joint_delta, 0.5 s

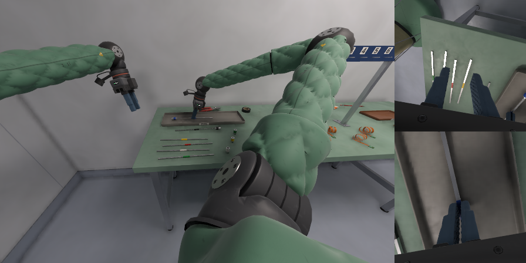R joints 32 119 -50 114 117 -55 -37, 487 -737 828, 23 15 -96, 54 -84 0, 5. L joints 106 -16 -88 66 -56 99 -65, 601 -425 989, -33 5 -94, 48 -85 -21, 32. Torso joints 452. Camera 101 -87 1229, 40 -72 -56, -88 -48 0

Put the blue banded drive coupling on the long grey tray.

R499498497501497505501495 L500500500501500500501500
